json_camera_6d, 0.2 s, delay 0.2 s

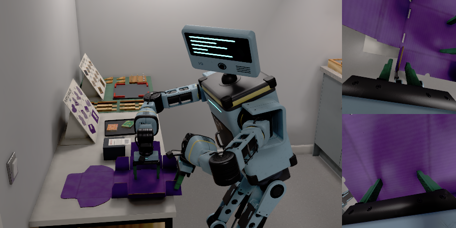R -114 292 1860, 1 93 36, -100 3 -6, 94. L 24 302 1713, -34 88 32, -8 -37 92, 34. Base. Camera 969, -1 -93 -37
{"right": {"position": [-0.114, 0.292, 1.860], "rotation": [0.070, 0.363, -0.929, -0.998, 0.031, -0.063], "gripper": 0.094}, "left": {"position": [0.024, 0.302, 1.713], "rotation": [-0.937, -0.287, -0.201, -0.084, -0.372, 0.925], "gripper": 0.034}, "base": [0.000, 0.000, 0.000]}

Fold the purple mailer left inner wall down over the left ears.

{"right": {"position": [-0.112, 0.303, 1.864], "rotation": [0.067, 0.364, -0.929, -0.998, 0.034, -0.058], "gripper": 0.094}, "left": {"position": [0.022, 0.302, 1.711], "rotation": [-0.937, -0.286, -0.201, -0.084, -0.372, 0.924], "gripper": 0.000}, "base": [0.000, 0.000, 0.000]}
